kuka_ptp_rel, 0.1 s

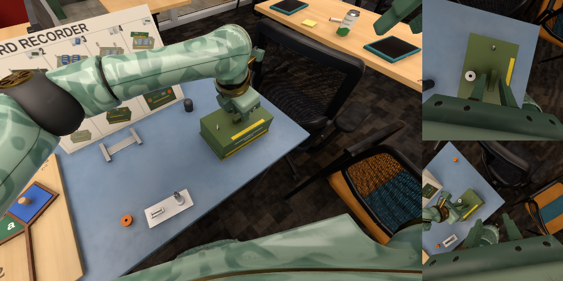R joints 161 74 -102 127 164 -136 -67, 366 -334 362, 33 -5 -94, -14 -99 0, 44. L joints 94 -7 -86 80 103 -91 -135, 466 -172 108, 11 -30 -95, -93 -36 1, 29. Torso joints 248. Base. Camera 173 -16 469, 53 -12 -84, -23 -97 0

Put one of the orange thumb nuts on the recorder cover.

L: PTP_REL {A1 1.76, A2 -0.06, A3 0.92, A4 0.09, A5 2.12, A6 -1.34, A7 0.68}
